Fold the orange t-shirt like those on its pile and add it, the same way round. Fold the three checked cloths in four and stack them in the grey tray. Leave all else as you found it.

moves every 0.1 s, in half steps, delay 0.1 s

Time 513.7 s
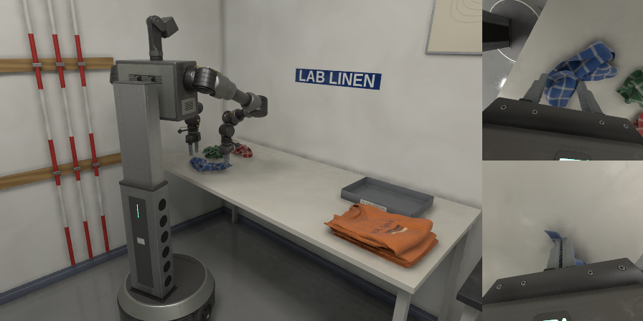C520 R479673729500600500460500409002e524577699 L426660744501600500537500593058e383565778

R500428500501504498500e513446517 L476468536493506491500
R500418500501504498500e513428522 L473464539493506489496
R504412501503504497500e511408529 L473462539493506489500
R504410499e507404528 L478462537491506488500
R504410499501504498500e504402525 L482464532491506488500
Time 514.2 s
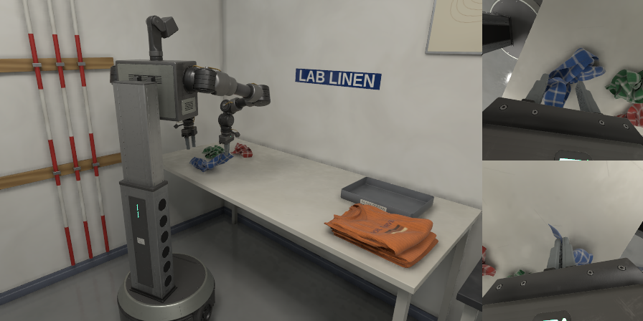C520 R480653730502600503457504410002e527558704 L420652754509599494542502591054e366559786

R504410499501504498500e502406518 L488466527492506486496
R504412499501504496500e500398517 L493468519492506486500
R505412498e499402508 L500468513492506486500e468492505
R505412498503502497500e503410499 L506468507491506484500e452490508
R507410498505502498500e506418489 L509468503490506479500e447492506
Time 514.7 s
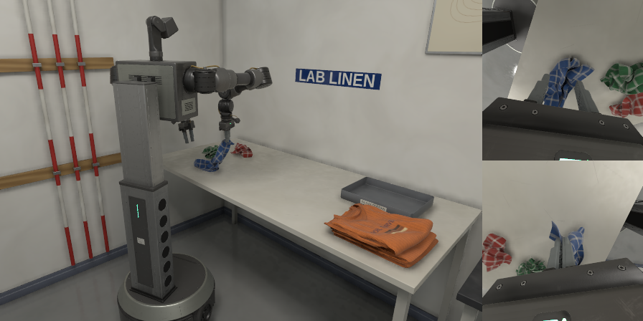C520 R481634729504600504455505411002e528540707 L419645758518598487547503588050e355555790

R510410497507502498500e506408483 L509470503489508477500
R510412497505500498500e500406483 L511472500487508476500
R510412495505500498500e503412475 L512472502488508474500
R510412495505500498500e507422469 L512472502488508474500
R514412492507502498500e511428459 L512474502489508477500
